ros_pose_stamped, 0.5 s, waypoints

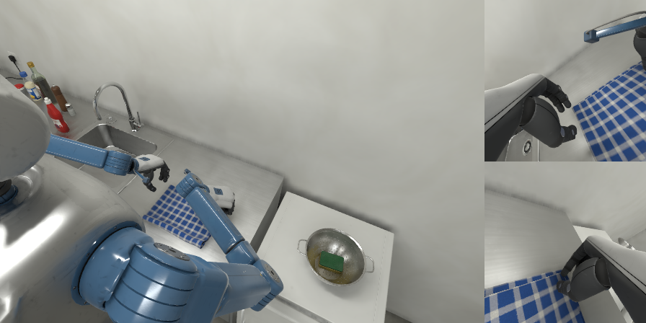R 603 -62 84, 2 0 -100, 71 -71 1, 2, tips 21 49 177, 22 84 178, 9 62 105, -14 57 94, -30 55 85. L 539 233 174, 2 0 -100, -100 0 -2, 45, tips 22 -34 176, 34 -99 178, 9 -100 178, -14 -57 94, -30 -55 85. Camera -10 -437 1149, 63 29 -72, 45 -89 3
right_pose: {position: {x: 0.6032, y: -0.0618, z: 0.0841}, orientation: {x: 0.924, y: 0.383, z: 0.008, w: 0.001}}
right_gripper: {position: 0.0025}
right_thumb: {thumb_x: 0.0206, thumb_y: 0.0494, thumb_z: 0.1765}
right_index: {index_x: 0.0222, index_y: 0.0843, index_z: 0.1782}
right_middle: {middle_x: 0.0090, middle_y: 0.0621, middle_z: 0.1053}
right_ring: {ring_x: -0.0142, ring_y: 0.0571, ring_z: 0.0939}
right_little: {little_x: -0.0300, little_y: 0.0555, little_z: 0.0849}
left_pose: {position: {x: 0.5395, y: 0.2327, z: 0.1737}, orientation: {x: -0.708, y: 0.706, z: -0.009, w: 0.006}}
left_gripper: {position: 0.0445}
left_thumb: {thumb_x: 0.0216, thumb_y: -0.0336, thumb_z: 0.1764}
left_index: {index_x: 0.0341, index_y: -0.0993, index_z: 0.1776}
left_middle: {middle_x: 0.0092, middle_y: -0.0996, middle_z: 0.1777}
left_ring: {ring_x: -0.0140, ring_y: -0.0568, ring_z: 0.0938}
left_little: {little_x: -0.0304, little_y: -0.0552, little_z: 0.0846}

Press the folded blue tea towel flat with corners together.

right_pose: {position: {x: 0.5999, y: -0.0592, z: 0.0810}, orientation: {x: 0.924, y: 0.383, z: 0.007, w: 0.003}}
right_gripper: {position: 0.0002}
right_thumb: {thumb_x: 0.0216, thumb_y: 0.0549, thumb_z: 0.1764}
right_index: {index_x: 0.0236, index_y: 0.0762, index_z: 0.1784}
right_middle: {middle_x: 0.0092, middle_y: 0.0618, middle_z: 0.1056}
right_ring: {ring_x: -0.0144, ring_y: 0.0572, ring_z: 0.0940}
right_little: {little_x: -0.0296, little_y: 0.0555, little_z: 0.0851}
left_pose: {position: {x: 0.5398, y: 0.2327, z: 0.1737}, orientation: {x: -0.708, y: 0.706, z: -0.008, w: 0.006}}
left_gripper: {position: 0.0444}
left_thumb: {thumb_x: 0.0214, thumb_y: -0.0329, thumb_z: 0.1765}
left_index: {index_x: 0.0338, index_y: -0.0998, index_z: 0.1776}
left_middle: {middle_x: 0.0093, middle_y: -0.1005, middle_z: 0.1776}
left_ring: {ring_x: -0.0140, ring_y: -0.0568, ring_z: 0.0939}
left_little: {little_x: -0.0299, little_y: -0.0553, little_z: 0.0840}
